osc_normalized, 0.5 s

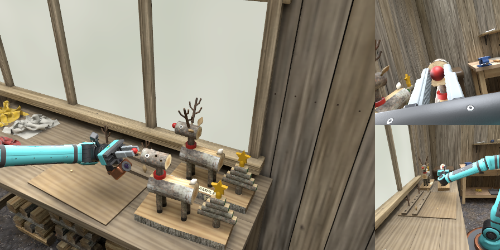R 510 -313 274, 15 -93 33, -99 -16 -1, 22. Base. Camera -168 -979 930, 73 47 -50, 55 -84 1

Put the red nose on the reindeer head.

[0.010, -0.059, -0.015, -0.030, -0.013, -0.016, 1.00, 0.000, 0.000, 0.000]
